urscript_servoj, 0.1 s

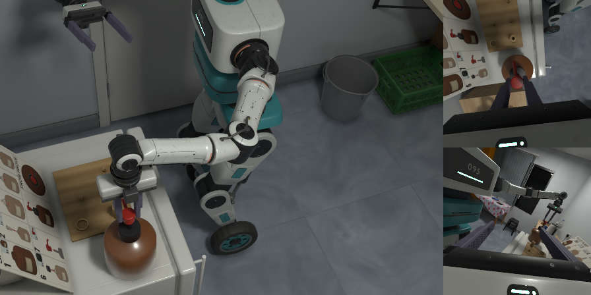R joints 50 32 -35 86 -44 87 -84, 415 -41 273, -41 91 -7, 86 41 30, 128. L joints 110 61 -90 57 -91 110 -91, 487 544 246, 0 -1 -100, -100 -6 0, 33. Torso joints 372. Base. Camera 610 1289 1522, -26 -55 -79, -95 30 10
servoj([0.8718, 0.5635, -0.6121, 1.4947, -0.7683, 1.5238, -1.4694]) # right
rq_move(0) # right
servoj([1.9135, 1.0711, -1.5632, 0.9977, -1.5932, 1.9175, -1.5839]) # left
rq_move(188) # left
set_torso([0.372])
set_base([0.000, 0.000, 0.0000])

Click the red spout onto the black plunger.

servoj([0.8709, 0.5644, -0.6117, 1.4967, -0.7681, 1.5231, -1.4695]) # right
servoj([1.9228, 1.0632, -1.5634, 0.9882, -1.6025, 1.9300, -1.5822]) # left
rq_move(208) # left
set_base([0.000, 0.000, 0.0001])
